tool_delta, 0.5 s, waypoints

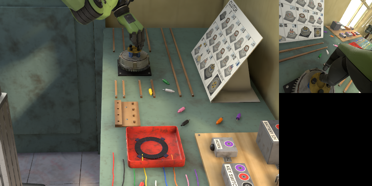R 16 699 1501, 16 99 5, 59 -6 -80, 4, tips 16 33 124, 16 60 125, 7 44 67, -10 42 60. Base. Camera 814, 2 53 85, 100 -3 0

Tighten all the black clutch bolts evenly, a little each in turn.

R509490495498470379502t499499500i499502500m500500506r500499505 B500500500
